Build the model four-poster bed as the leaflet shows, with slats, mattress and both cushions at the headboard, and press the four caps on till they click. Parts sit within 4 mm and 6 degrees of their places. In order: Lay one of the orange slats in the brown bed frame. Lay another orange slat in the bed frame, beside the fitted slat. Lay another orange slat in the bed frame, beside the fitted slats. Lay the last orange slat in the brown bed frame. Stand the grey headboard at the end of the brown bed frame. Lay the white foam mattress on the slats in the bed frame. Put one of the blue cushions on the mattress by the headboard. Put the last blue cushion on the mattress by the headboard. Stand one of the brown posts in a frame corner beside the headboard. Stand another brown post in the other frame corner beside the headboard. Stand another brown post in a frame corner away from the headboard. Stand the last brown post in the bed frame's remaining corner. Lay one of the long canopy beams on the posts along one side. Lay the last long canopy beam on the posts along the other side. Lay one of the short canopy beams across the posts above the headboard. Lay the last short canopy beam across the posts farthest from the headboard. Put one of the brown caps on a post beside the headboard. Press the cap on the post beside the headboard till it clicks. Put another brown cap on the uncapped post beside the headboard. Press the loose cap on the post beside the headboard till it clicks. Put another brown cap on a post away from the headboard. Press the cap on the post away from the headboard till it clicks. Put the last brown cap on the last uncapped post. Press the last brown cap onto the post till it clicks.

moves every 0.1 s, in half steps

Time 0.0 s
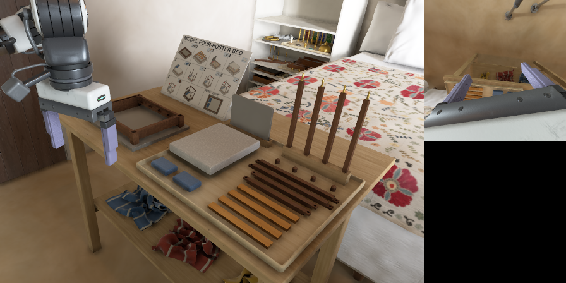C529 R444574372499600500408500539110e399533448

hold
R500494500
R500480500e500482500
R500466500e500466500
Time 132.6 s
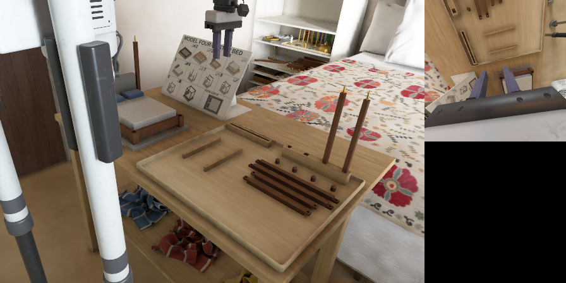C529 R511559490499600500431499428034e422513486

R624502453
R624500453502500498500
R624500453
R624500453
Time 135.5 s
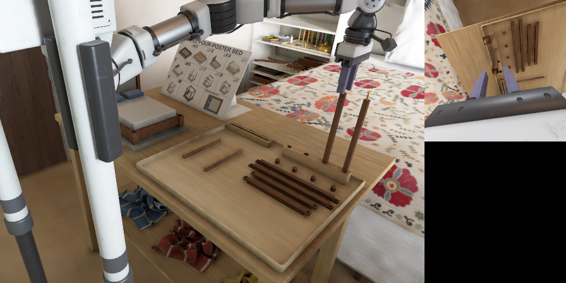C529 R592572460499600500431500428034e502524462

R500564500
R500550500
R500534500
R500522500
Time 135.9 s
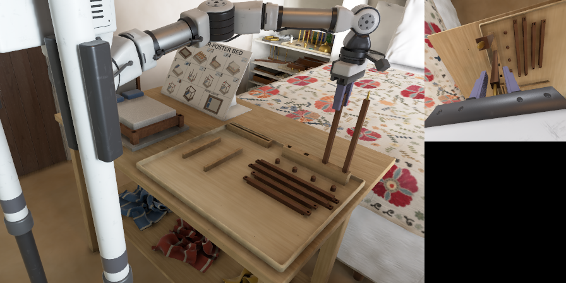C529 R592583460499600500431500428034e502528464

R500512500
hold
hold
R500500500500500500472
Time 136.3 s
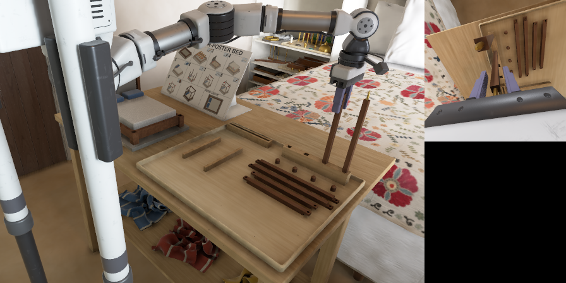C529 R592584460500600500431500428034e502529465

hold
hold
hold
hold
hold
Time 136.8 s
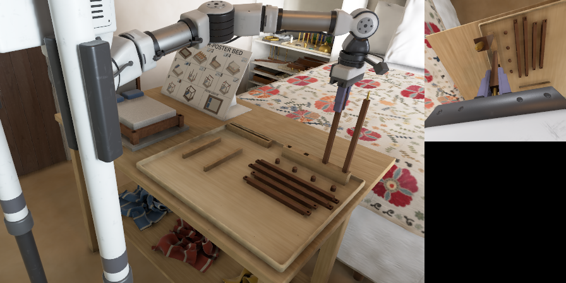C529 R592584460499600500431500428013e502529465

R500500500500500500500
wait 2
R500472500
R500442500
R498408500
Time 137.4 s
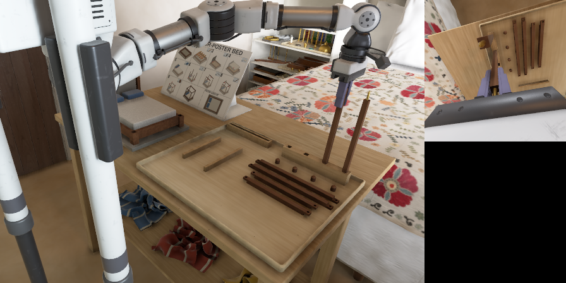C529 R592579460499600500431499428013e502527464

R492394502
R467410518
R438442535
R409474555
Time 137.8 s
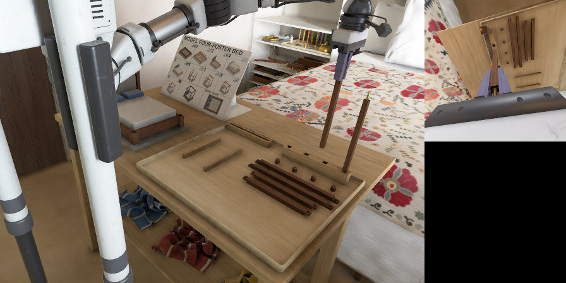C529 R586561463500600501431500428013e496518466

R395490560
R387498564
R387498564
R385498564
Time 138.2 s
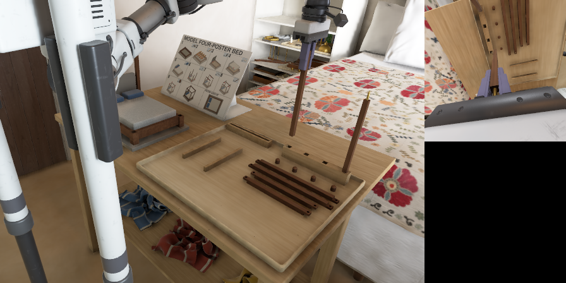C529 R563560476500600500431500428013e474515480

R387498564
R387498564
R387498564
R385498564
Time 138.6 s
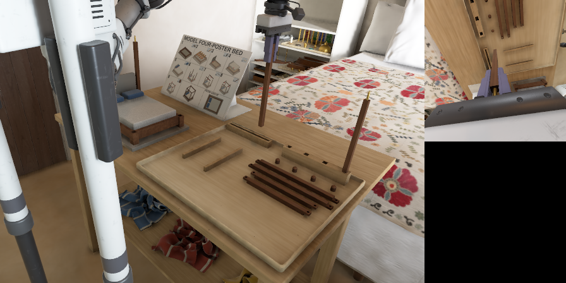C529 R540559489500600500431500428013e451514487

R385498564
R387498564
R389498564
R389496564
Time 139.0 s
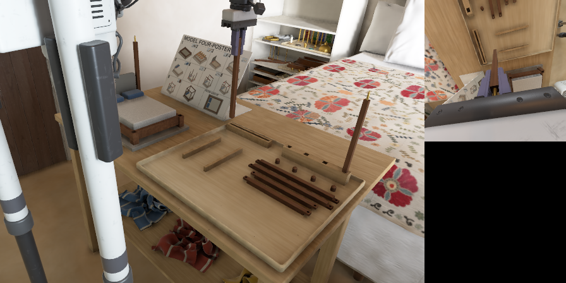C529 R520559501500600500431500428013e429515488

R389496564e409502485
R387496564
R387498564
R389498564
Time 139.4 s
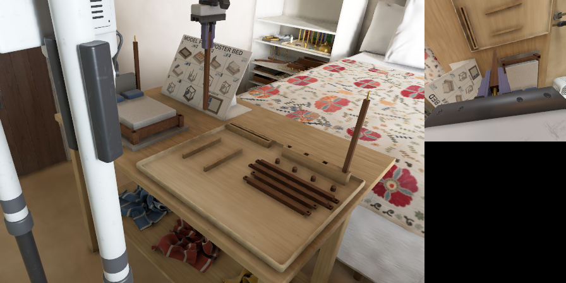C529 R493558515500600500431500428013e410517484

R393500562
R411516551
R432536538
R465548520
